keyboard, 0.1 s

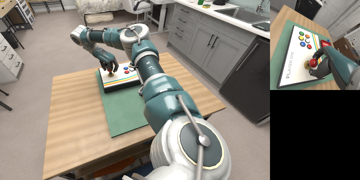R -149 443 573, 0 100 -1, 99 0 -12, 41, tips 15 19 125, 23 75 126, 7 74 126, -10 40 66, -21 39 59. Head -56 47. Camera 556, 0 74 68, 100 0 0

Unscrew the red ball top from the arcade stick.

> w1 e2
